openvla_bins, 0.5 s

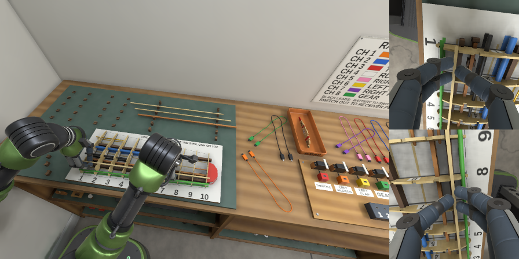R -81 149 610, -6 66 75, -11 74 -66, 0, tips 0 -9 146, 12 8 148, -12 9 146. L -378 112 619, -6 65 75, 12 -74 66, 0, tips 0 9 145, 12 -8 147, -12 -8 147. Base. Camera 650, 4 -62 -79

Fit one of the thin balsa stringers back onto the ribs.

129 130 131 128 128 128 0 128 128 128 128 128 128 128 128 128 128 130 131 128 128 128 0 128 128 128 128 129 127 128 129 127 128 128 128
